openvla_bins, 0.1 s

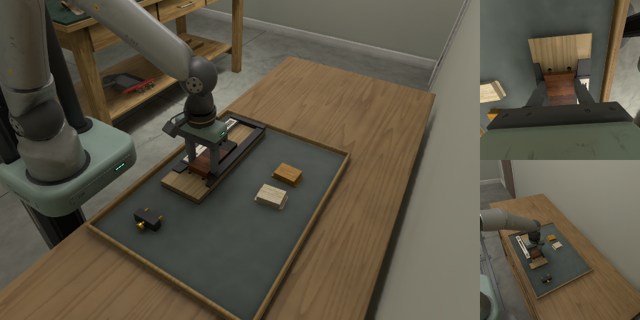R -89 5 801, -3 76 65, -85 -35 38, 55. Camera 578, 3 -76 -65

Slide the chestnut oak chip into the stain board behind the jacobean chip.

129 127 129 128 128 128 105
